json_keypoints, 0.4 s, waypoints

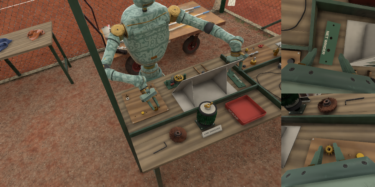R 626 -221 32, 65 19 -73, 27 -96 -1, 33. L 626 439 52, 30 -6 -95, -18 -98 0, 71. Base. Camera 1354 -483 1025, -66 16 -73, 39 91 -15
{"right": {"points": [547.8, -243.3, 119.7, 619.1, -195.4, 31.8, 633.2, -246.6, 31.4]}, "left": {"points": [589.2, 445.7, 165.9, 617.6, 393.8, 51.9, 634.0, 483.4, 51.6]}, "base": [0.0, 0.0, 0.000]}

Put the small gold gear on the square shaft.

{"right": {"points": [547.4, -244.0, 116.2, 618.9, -196.3, 28.3, 633.0, -247.6, 28.0]}, "base": [0.1, 0.2, 0.000]}
